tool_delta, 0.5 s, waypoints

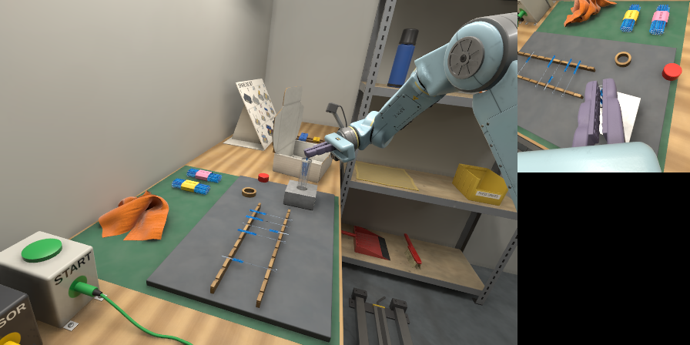R 154 210 670, -92 36 -17, -18 0 98, 5. Base. Camera 364, 4 39 92, 100 -10 0

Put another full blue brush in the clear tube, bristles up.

R498500501500500499515 B500500500
